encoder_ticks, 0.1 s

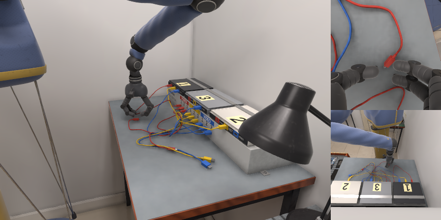R joints 85 45 -117 126 -63 -23 45, 534 -204 30, 5 5 -100, -52 85 1, 25, tips 0 -25 158, 15 22 160, -15 23 160. Torso joints 859. Camera -112 -1038 464, 66 66 -36, 70 -71 -1
3010,2562,717,3479,1332,1785,2556,25,0,-25,158,15,22,160,-15,23,160,859

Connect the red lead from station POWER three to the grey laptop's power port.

3011,2542,720,3470,1300,1811,2642,25,0,-25,158,15,22,160,-15,23,160,859
